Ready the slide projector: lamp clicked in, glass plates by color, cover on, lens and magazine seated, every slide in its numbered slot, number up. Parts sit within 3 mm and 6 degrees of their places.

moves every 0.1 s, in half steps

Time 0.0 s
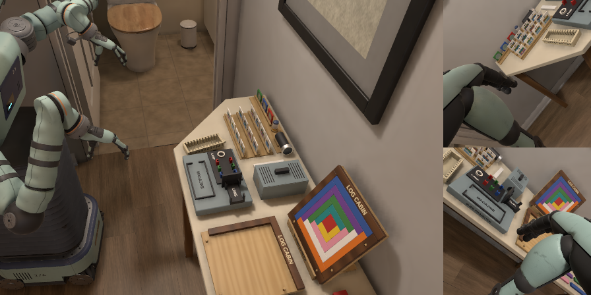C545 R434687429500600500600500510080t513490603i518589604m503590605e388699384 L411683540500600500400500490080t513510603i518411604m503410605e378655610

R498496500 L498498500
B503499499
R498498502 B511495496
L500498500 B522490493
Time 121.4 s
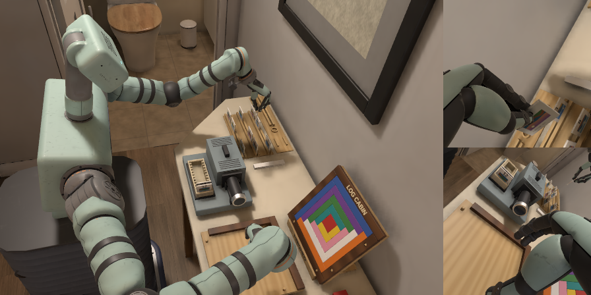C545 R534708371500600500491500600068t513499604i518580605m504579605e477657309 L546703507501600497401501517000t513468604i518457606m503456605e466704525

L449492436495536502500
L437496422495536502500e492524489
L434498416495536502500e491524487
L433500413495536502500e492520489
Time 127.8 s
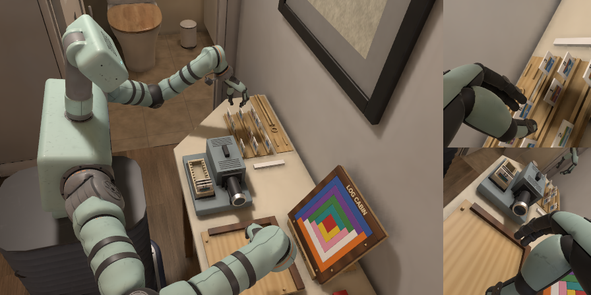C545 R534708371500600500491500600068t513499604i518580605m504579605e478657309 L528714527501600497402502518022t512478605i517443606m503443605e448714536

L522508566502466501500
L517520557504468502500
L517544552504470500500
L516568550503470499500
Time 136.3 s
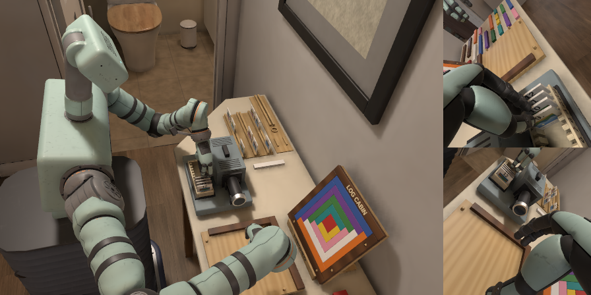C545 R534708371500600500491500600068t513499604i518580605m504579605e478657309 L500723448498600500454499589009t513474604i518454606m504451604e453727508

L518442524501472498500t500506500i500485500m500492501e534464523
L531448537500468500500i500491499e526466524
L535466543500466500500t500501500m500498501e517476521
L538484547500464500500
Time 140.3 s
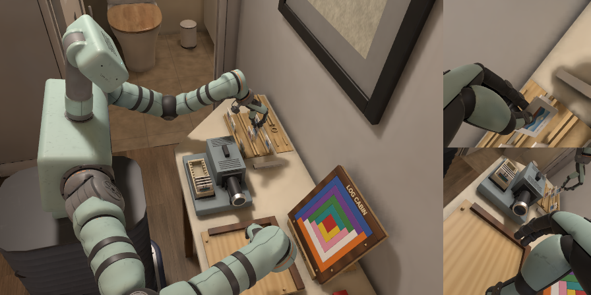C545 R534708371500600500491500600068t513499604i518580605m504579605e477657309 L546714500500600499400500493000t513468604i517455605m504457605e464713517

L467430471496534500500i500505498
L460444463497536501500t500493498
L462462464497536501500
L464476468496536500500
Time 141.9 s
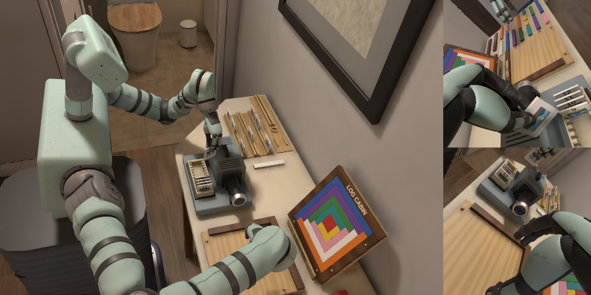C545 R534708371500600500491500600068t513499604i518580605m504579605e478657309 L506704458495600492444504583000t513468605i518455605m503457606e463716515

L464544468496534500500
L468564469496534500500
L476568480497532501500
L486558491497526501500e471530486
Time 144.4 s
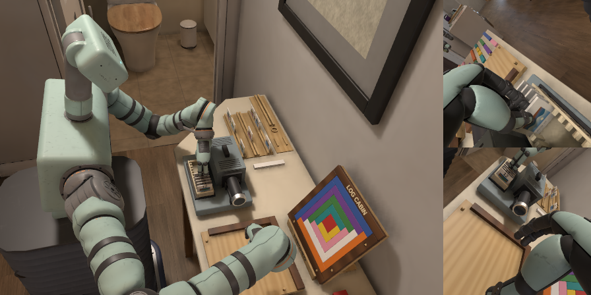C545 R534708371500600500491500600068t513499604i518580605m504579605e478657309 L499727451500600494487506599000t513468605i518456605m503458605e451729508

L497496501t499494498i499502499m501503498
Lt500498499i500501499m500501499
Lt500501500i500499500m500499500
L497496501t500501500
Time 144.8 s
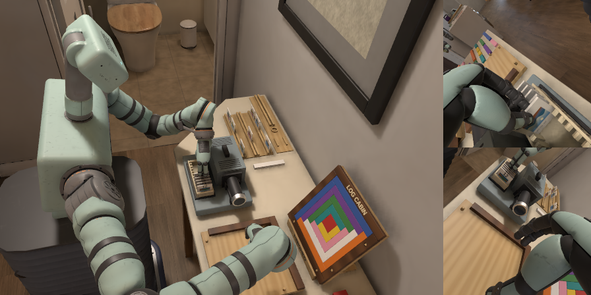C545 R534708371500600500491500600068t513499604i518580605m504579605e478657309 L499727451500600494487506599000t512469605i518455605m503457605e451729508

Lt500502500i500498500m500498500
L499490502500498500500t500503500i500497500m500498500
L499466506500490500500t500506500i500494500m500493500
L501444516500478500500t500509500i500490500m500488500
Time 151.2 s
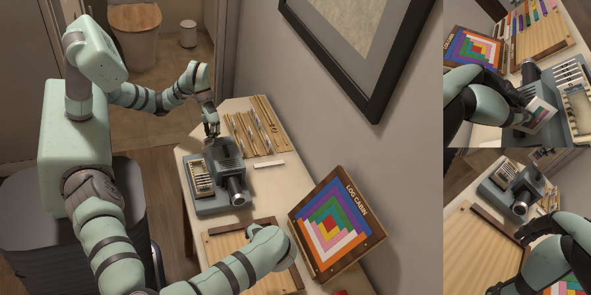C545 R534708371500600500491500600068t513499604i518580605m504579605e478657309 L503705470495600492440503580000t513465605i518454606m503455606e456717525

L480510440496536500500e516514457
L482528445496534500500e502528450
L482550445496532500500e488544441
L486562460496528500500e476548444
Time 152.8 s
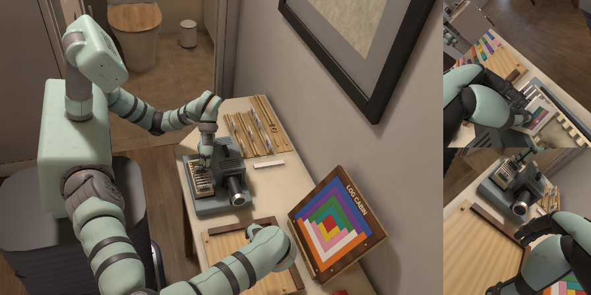C545 R534708371500600500491500600068t513499604i518580605m504579605e478657309 L498722454488599492482506598000t513466605i518454606m503455606e454727510

L502502501
L504502502
L499504502502500496500
L493508501502500492500
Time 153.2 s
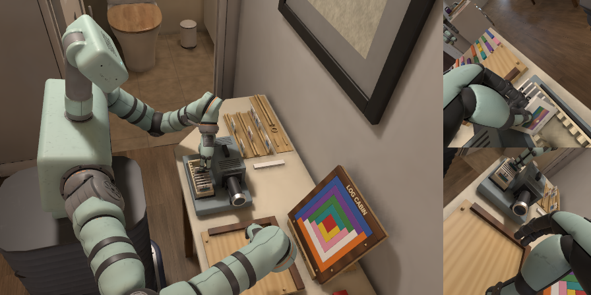C545 R534708371500600500491500600068t513499604i518580605m504579605e478657309 L499724454489599492482506598000t513466605i518454606m503455606e453727509

L489512499504500486500
L487514498505500485500e478516496
L491508500502500490500e486508502
L496502500e495504502
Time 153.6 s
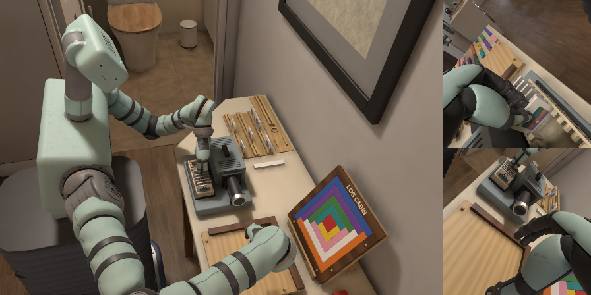C545 R534708371500600500491500600068t513499604i518580605m504579605e478657309 L498727454498600495483504598000t513466605i518454606m503455606e449730508

hold
hold
Lt499492498i499505498m501504498
L497496501t500497499i500502499m500501499
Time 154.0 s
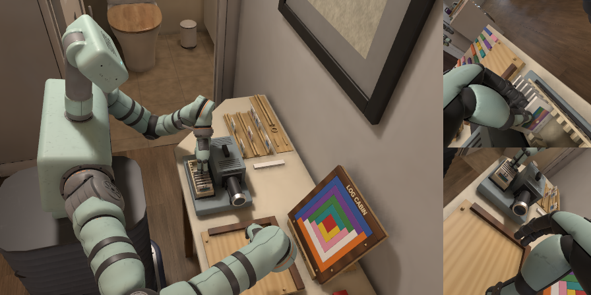C545 R534708371500600500491500600068t513499604i518580605m504579605e478657309 L498727454498600495483504598000t512466605i518454605m503456606e449730508

Lt500501500i500499500m500499500
L497496501i500498500
Lt500502500i500498500m500498500
L498490504t500502500i500497500m500497500
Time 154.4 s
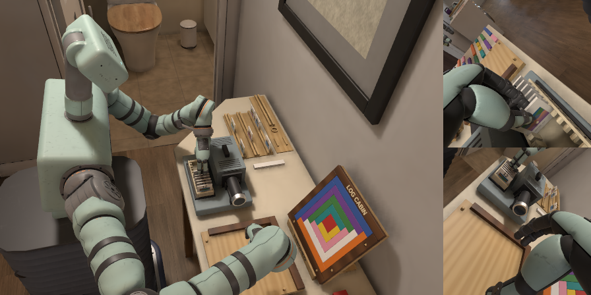C545 R534708371500600500491500600068t513499604i518580605m504579605e478657309 L498727454498600495483504598002t512468605i518452605m503454606e449730508

L501466507501490498500t500506499i500494500m500493500
L507444514501478498500t500510499i500490500m500489500
L517442530500472500500i500492500e528468531
L526450543500470500500i500496500e519470529
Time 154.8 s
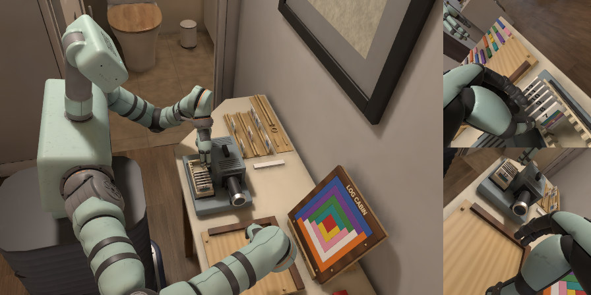C545 R534708371500600500491500600068t513499604i518580605m504579605e478657309 L500718457499600496469504595019t512476605i518444605m503445605e454725514

L532468550500468500500m501498500e508480526
L533486556500464500500e497490521
L539496567502464501500e493496519
L547496578502464501500e494494517
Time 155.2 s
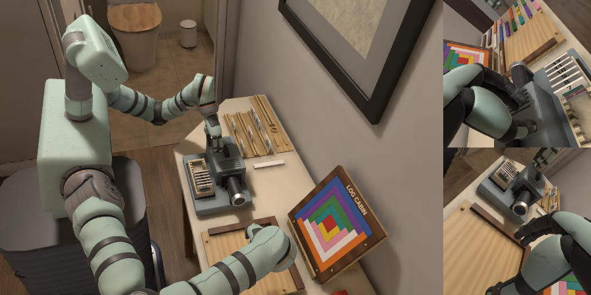C545 R534708371500600500491500600068t513499604i518580605m504579605e478657309 L508714470500600496446503584022t512478604i518443605m504443606e454722519

L550498581502464501500e498494514
L552498582503466499500e499494511
L552498582503466499500e504494506
L552498582502464501500e507492503
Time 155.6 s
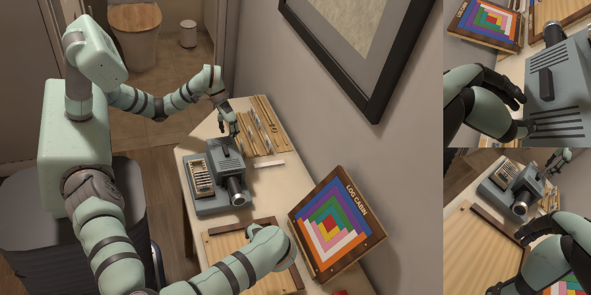C545 R534708371500600500491500600068t513499604i518580605m504579605e478657309 L520714487500600497426502567023t512478604i518443605m504443606e454720522

L552498582503464499500e510490502
L552496582503464499500e513486502
L550496581503464499500e514484502
L550498581503464499500e519482502
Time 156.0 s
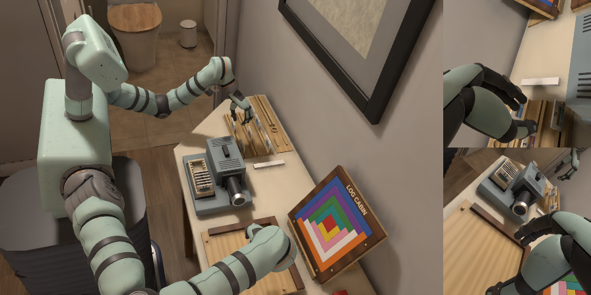C545 R534708371500600500491500600068t513499604i518580605m504579605e477657309 L532714505500600497410501544023t512478604i518443605m504443606e457717524

L552498582503464499500e521478503
L551498579503464499500e521474503
L541500568503464499500
L534504554503466499500
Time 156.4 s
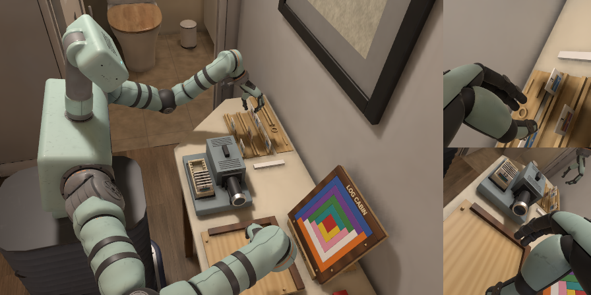C545 R534708371500600500491500600068t513499604i518580605m504579605e477657309 L542714521500600497402500522023t512479604i518443605m504443606e461711525

L529512547504466497500
L526522543503466499500
L527546541503466499500
L525568541503466499500
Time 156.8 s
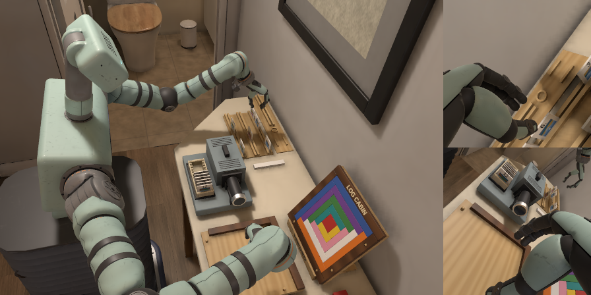C545 R534708371500600500491500600068t513499604i518580605m504579605e477657309 L550720532500600499400500493023t512479604i518443605m504443606e462710525

L516574527503470499500
L507566512503476499500
L501540503503486499500
hold
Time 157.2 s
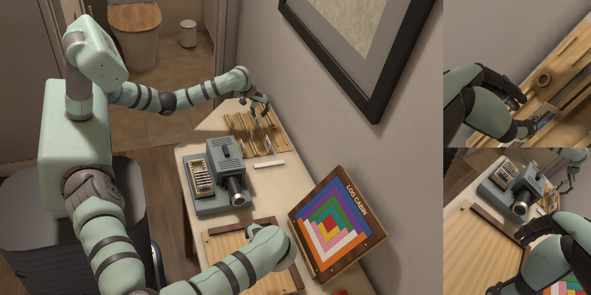C545 R534708371500600500491500600068t513499604i518580605m504579605e477657309 L552734536500600500403500475023t512479604i518443605m504443606e460713523

hold
L498496499500500500500
L497498501t500497500i500503500m500503500
L497506501t500495500i500505500m500506500
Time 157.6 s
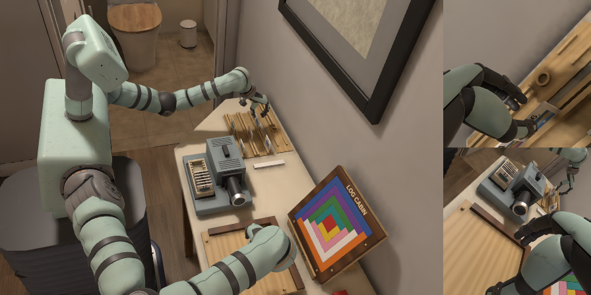C545 R534708371500600500491500600068t513499604i518580605m504579605e477657309 L552734536500600500403500475022t512478604i518444605m504443606e460714523

L497514501t500495500i500505500
L496514498t500495500i500505500m500506500
L496508498t500496500i500506500m500506500
L497502501t500496500i500506500m500506500
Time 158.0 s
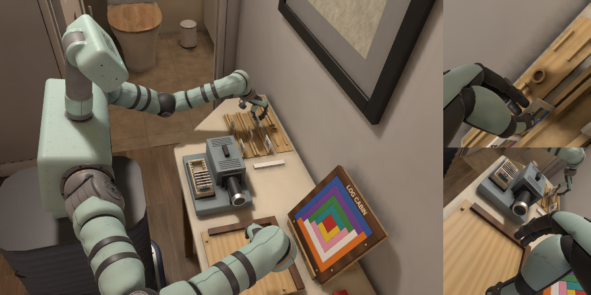C545 R534708371500600500491500600068t513499604i518580605m504579605e477657309 L552737536500600500403500475008t513472604i518451606m504451606e459715523

Lt500496500i499506500m500506500
Lt500496500i499506500m500506500
Lt500496500
L497498501t500499500m500501499
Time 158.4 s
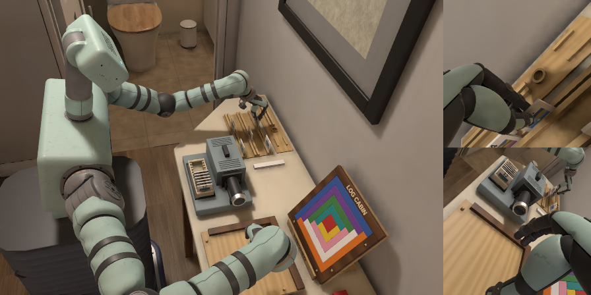C545 R534708371500600500491500600068t513499604i518580605m504579605e477657309 L552737536500600500403500475001t513470605i517456606m504456606e459715523

L497492501t501495498i500504498m500502498
L497464501t501491497i500506498m500503498
L497430501i500505498
L495406496498512499500t501491497i500506498
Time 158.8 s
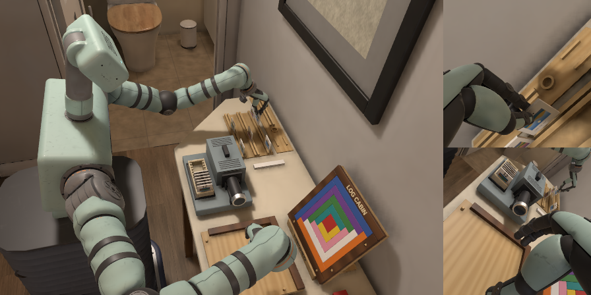C545 R534708371500600500491500600068t513499604i518580605m504579605e477657309 L552730536500600500403500475000t513469604i518457606m503456605e461712523

L490394489497526501500
L477398474497532501500m500504498
L468410460496534500500
L465432452496534500500
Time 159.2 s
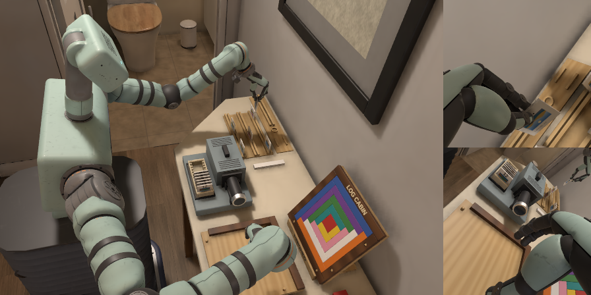C545 R534708371500600500491500600068t513499604i518580605m504579605e477657309 L547707529500600498400500500000t513468604i519457606m503457605e465706524

L462456449496536500500
L459474445496536500500
L457486442496536500500
L449492430495538502500
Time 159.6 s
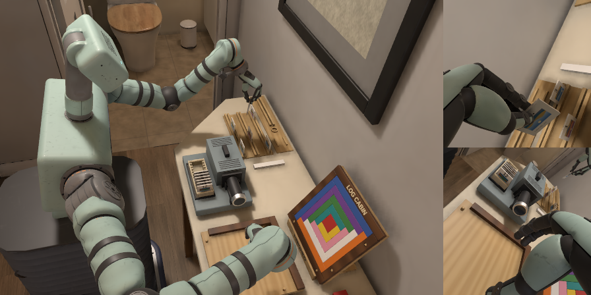C545 R534708371500600500491500600068t513499604i518580605m504579605e477657309 L539702516500600496404501527000t513469604i519457606m503457605e464708524

L440496416495536502500
L435498412496536503500e485524495
L435498409495536502500
L435500409495536502500
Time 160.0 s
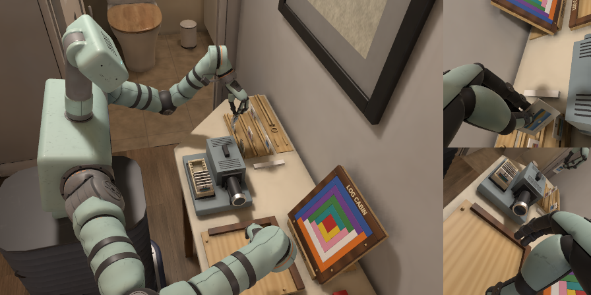C545 R534708371500600500491500600068t513499604i518580605m504579605e477657309 L527702500499600495413501549000t513469604i519457606m503457605e461713523

L435500409495536502500e490514498
L435500409495536502500e494514490
L436498410495536502500e498510486
L437500413495538502500e501510483
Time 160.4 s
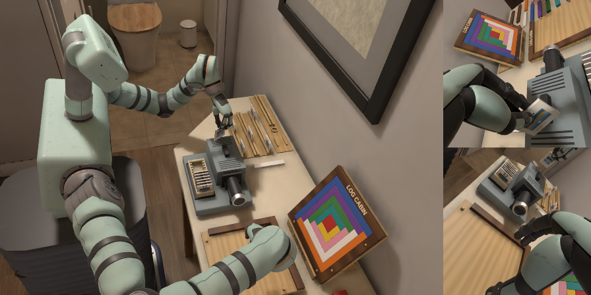C545 R534708371500600500491500600068t513499604i518580605m504579605e478657309 L512702477497600493431503573000t513468604i519457606m503457605e459715522

L441502419495538502500e504512478
L453506436494536504500
L463514452495536502500
L463540452495536502500
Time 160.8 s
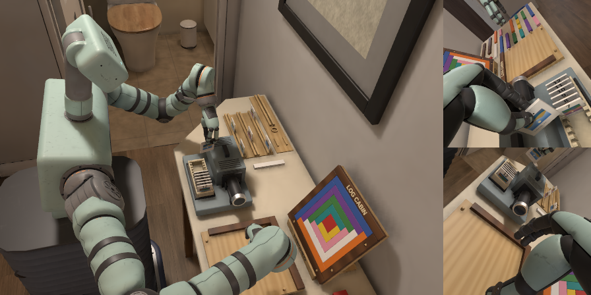C545 R534708371500600500491500600068t513499604i518580605m504579605e478657309 L502705464494599492454505588000t513468604i519457606m503457605e460717518

L462564449495532502500e469558443
L471574462496528500500e459558445
L484568482498524499500e462540473
L494542495498516499500e479518492
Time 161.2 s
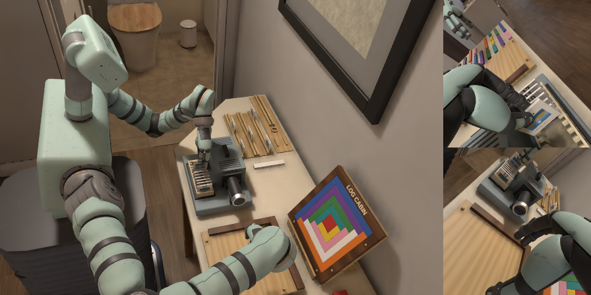C545 R534708371500600500491500600068t513499604i518580605m504579605e478657309 L498720457492599491472507596000t513468604i519457606m503457605e452728509

Le494506499
hold
L497496501
hold
L498500499501500503500
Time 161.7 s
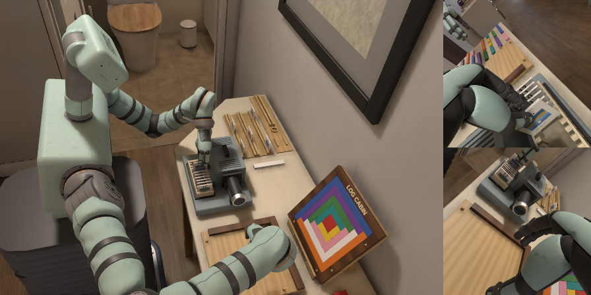C545 R534708371500600500491500600068t513499604i518580605m504579605e478657309 L498721457492599490473507596000t513468604i519457606m503457605e451729509

L500502500502500505500
L500504500500500504500
L500504500
L501502503
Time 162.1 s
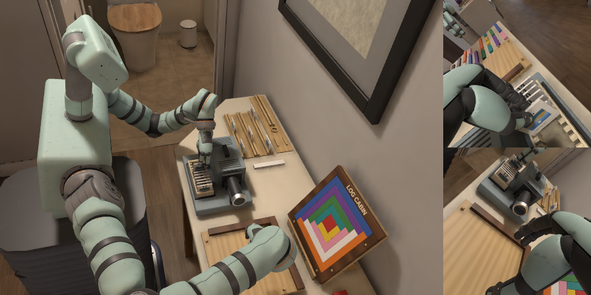C545 R534708371500600500491500600068t513499604i518580605m504579605e478657309 L498723457489599491473506596000t513468604i519457606m503457605e451729509

L501502503
L499504502502500496500
L496508500502500492500
L489512499503500488500e480514500
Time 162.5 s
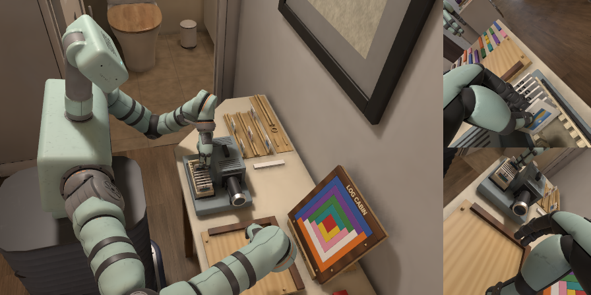C545 R534708371500600500491500600068t513499604i518580605m504579605e478657309 L498724457492599492474506596000t513468604i519457606m503457605e450730508

L486514498505500485500e475516497
L489508499503500488500e481512493
L496502500
hold
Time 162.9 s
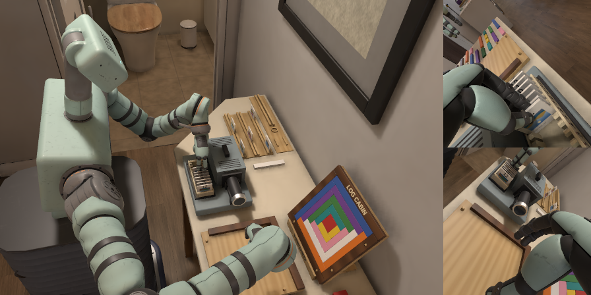C545 R534708371500600500491500600068t513499604i518580605m504579605e478657309 L497727456499600494474506596000t513469604i519457606m503457605e446732507

hold
hold
hold
Lt500496499i499503499m500502500
L497496501t501500500i500501500m500501500
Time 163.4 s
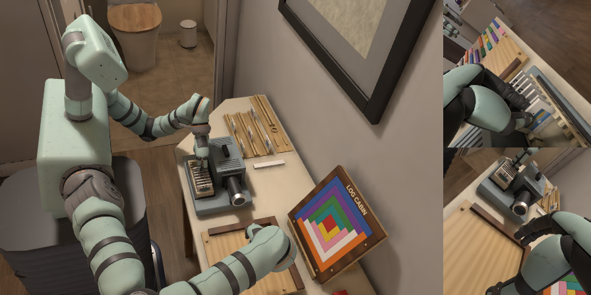C545 R534708371500600500491500600068t513499604i518580605m504579605e478657309 L497727456499600494474506596000t513469604i518457606m503457606e446732507

Lt500501500i500499500m500499500
L497496501t500502500i500498500m500498500
Lt500502500i500497500m500497500
L497492501500498500500t500502500i501493501m500496500
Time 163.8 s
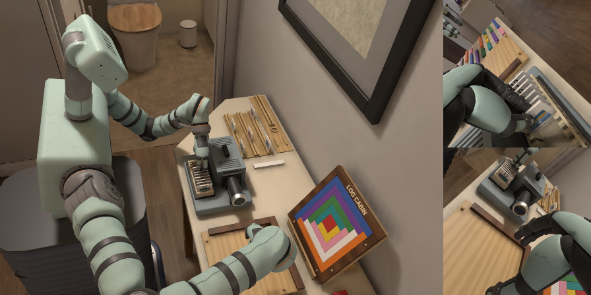C545 R534708371500600500491500600068t513499604i518580605m504579605e478657309 L497726456499600494474506596003t513472605i518457606m503454606e446732507

L498474504500488500500t500505499i501487499m500492499
L503456508500478500500i500488499
L515446520500472500500t500502500i499493499m500496500
L526446530502466501500t500499500i499498499e531468528
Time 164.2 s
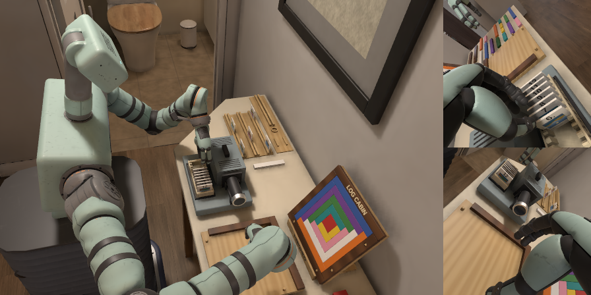C545 R534708371500600500491500600068t513499604i518580605m504579605e478657309 L500717459500600494457505590016t513476604i518446605m503448605e450728512

L525460532502464501500i499501500e520478518
L521478530500464500500e507490512
L527490533500466500500e503496508
L536494541502464501500e501496507
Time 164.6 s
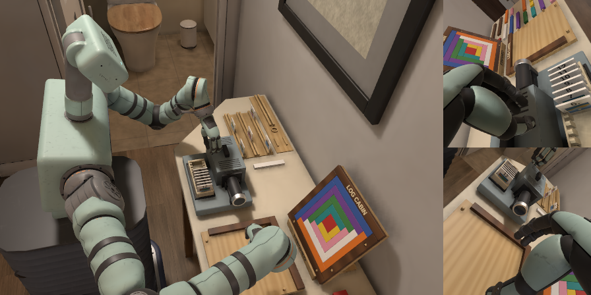C545 R534708371500600500491500600068t513499604i518580605m504579605e478657309 L506713466500600495434504575013t513474604i517448605m503448605e453725516

L540496550502464501500e502496505
L543498554502464501500e503496504
L546498553502464501500e505496503
L546496553503466499500e507494499
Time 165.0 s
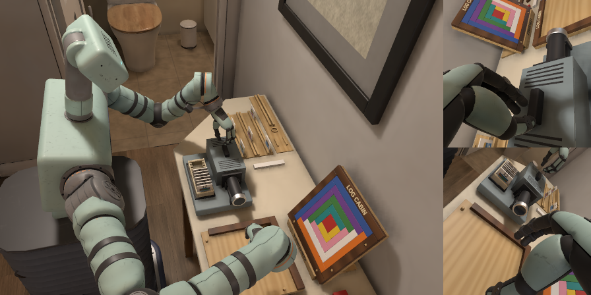C545 R534708371500600500491500600068t513499604i518580605m504579605e478657309 L517713478500600496416502555013t513474604i517448605m503448605e454723518

L544498552503464499500e507494499
L540498550503464499500e508494497
L536502546503464499500
L531506537502464501500
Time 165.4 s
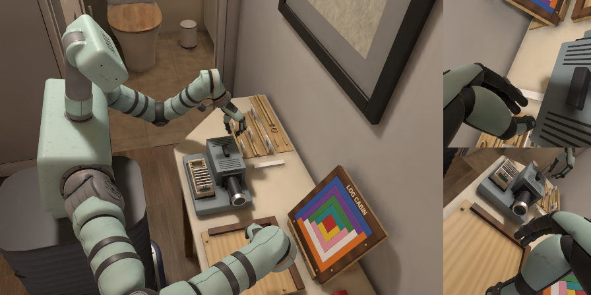C545 R534708371500600500491500600068t513499604i518580605m504579605e478657309 L526714488500600498405501530013t513474604i517448605m503448605e456722518

L526508530502464501500
L522512528503464499500
L524524529503466499500
L527538533503466499500
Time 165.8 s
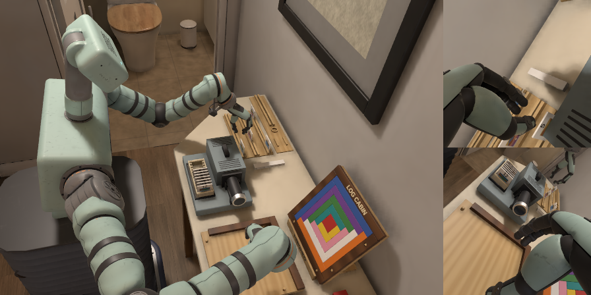C545 R534708371500600500491500600068t513499604i518580605m504579605e478657309 L532719495500600499400500504013t513474604i517448605m503448605e456722517

L522550528502464501500
L515558520500464500500
L506556512501468498500
L500546504503476499500
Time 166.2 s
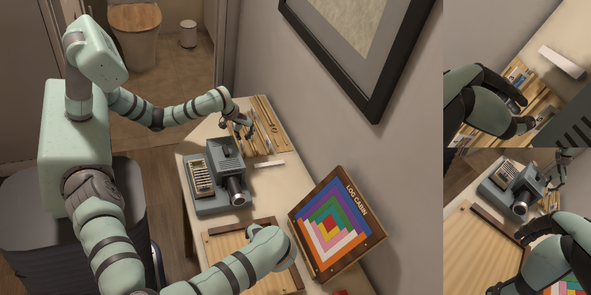C545 R534708371500600500491500600068t513499604i518580605m504579605e478657309 L535730498500600499402500481013t513474604i517448605m503448605e453726514

L499526502502486501500
hold
hold
hold
L498506504
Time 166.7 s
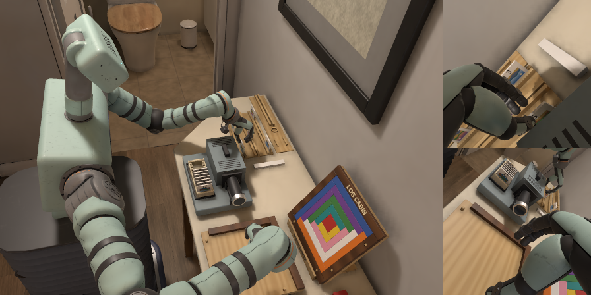C545 R534708371500600500491500600068t513499604i518580605m504579605e478657309 L535734498499600500403500474013t513474604i517448605m503448605e452727513

L502514505
L502512505
L499506502
hold
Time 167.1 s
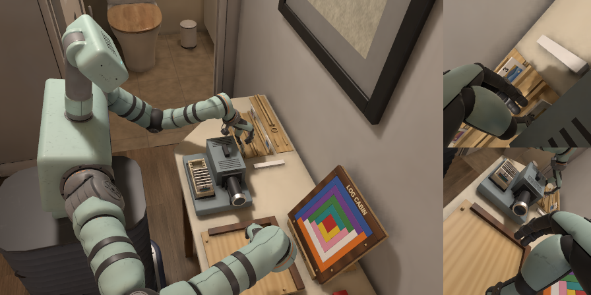C545 R534708371500600500491500600068t513499604i518580605m504579605e478657309 L536737499499600500403499475013t513474604i517448605m503448605e451727514

L497498501
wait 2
L497498501t500496500i500504500m500506500
hold
L497498501i500504500
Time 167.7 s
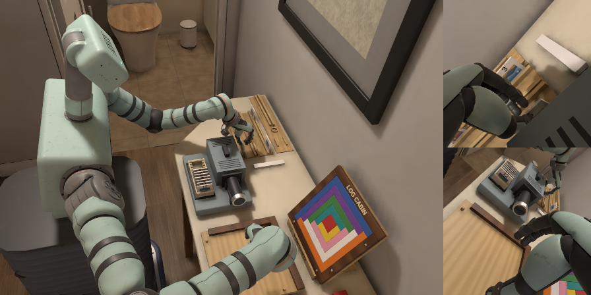C545 R534708371500600500491500600068t513499604i518580605m504579605e478657309 L536737499499600500403500475008t513472604i517450605m503452606e451727514

Lt500496500i500505500m500506499
Li500505500
L497492501t500496500i500505500
L497466501t500499500i500503500m501501500
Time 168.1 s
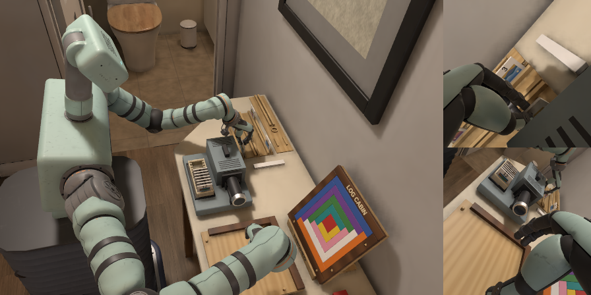C545 R534708371500600500491500600068t513499604i518580605m504579605e478657309 L536737499499600500403499475001t513469605i517455605m503456605e451727514

L497436501499502497500t500495498i500502499m501502499
L496420498498512499500t501492497i500504498m501503499
L495416497498524499500m500503498
L490422493498532499500t500492498i500505498m500504499
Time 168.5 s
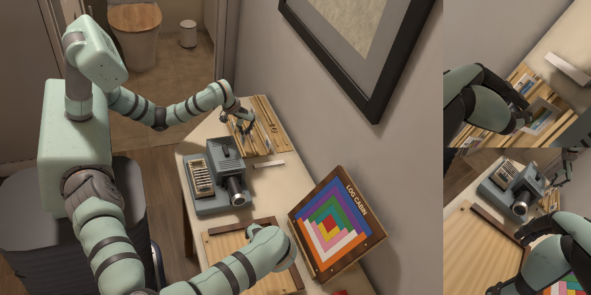C545 R534708371500600500491500600068t513499604i518580605m504579605e478657309 L536721499500600499401500484000t513468604i518456605m504456605e457723513

L484428488497534501500m500504498
L474434479497534501500
L467442471496536500500
L467456471496536500500
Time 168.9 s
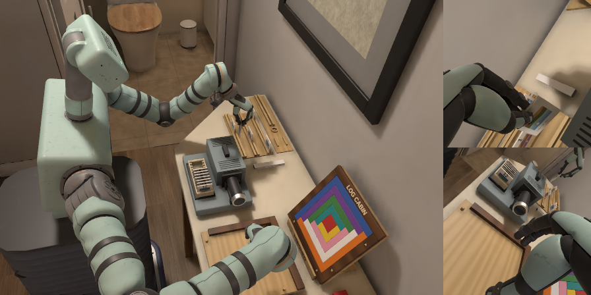C545 R534708371500600500491500600068t513499604i518580605m504579605e478657309 L531708494500600497401500511000t513468604i518456605m503457605e461718514

L468470474496534500500
L467480471497534501500e499490522
L464484468497536501500e497488530
L458488462496536500500e493492523
